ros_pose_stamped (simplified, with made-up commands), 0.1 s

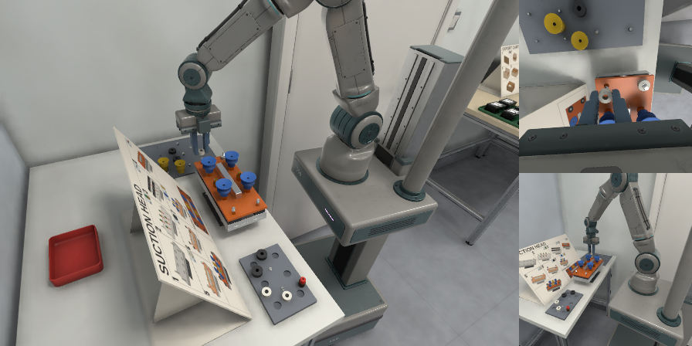R 482 -110 136, 1 0 -100, -99 -17 0, 20. Base. Camera 586 590 621, -30 -72 -63, -94 33 7
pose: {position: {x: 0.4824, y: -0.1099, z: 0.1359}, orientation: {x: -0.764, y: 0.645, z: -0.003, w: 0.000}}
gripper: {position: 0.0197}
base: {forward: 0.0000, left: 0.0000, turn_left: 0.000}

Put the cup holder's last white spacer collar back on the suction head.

pose: {position: {x: 0.4810, y: -0.1092, z: 0.1350}, orientation: {x: -0.764, y: 0.645, z: -0.003, w: 0.000}}
gripper: {position: 0.0000}
base: {forward: 0.0000, left: 0.0001, turn_left: 0.000}
